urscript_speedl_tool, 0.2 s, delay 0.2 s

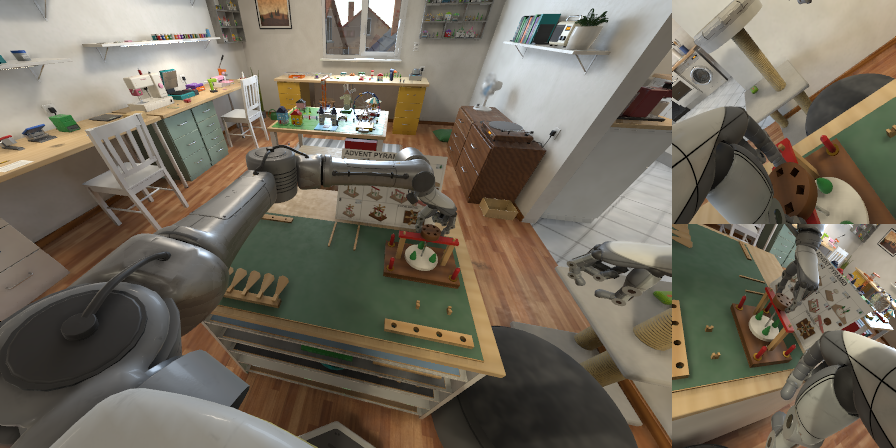R 521 408 259, 0 100 0, -51 0 86, 6, tips 17 35 123, 18 67 124, 7 47 80, -11 44 71. L 296 473 502, 0 100 1, -99 0 16, 36, tips 12 -12 134, 16 -80 135, 7 -49 68, -11 -46 60. Base. Camera 648, 0 66 75, 100 0 0

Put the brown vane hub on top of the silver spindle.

speedl(in_tool([0.000, 0.000, 0.000, 0.00, 0.00, 0.00]), a=5) # right
rq_move(240) # right
set_thumb([0.000, 0.000, 0.000]) # right
set_index([0.000, 0.000, 0.000]) # right
set_middle([0.000, 0.000, 0.000]) # right
set_ring([0.000, 0.000, 0.000]) # right
speedl(in_tool([0.000, 0.000, 0.000, 0.00, 0.00, 0.00]), a=5) # left
rq_move(159) # left
set_thumb([0.004, 0.103, 0.010]) # left
set_index([-0.015, -0.101, 0.021]) # left
set_middle([0.000, 0.000, 0.000]) # left
set_ring([0.000, 0.000, 0.000]) # left
set_base([0.000, 0.000, 0.00])
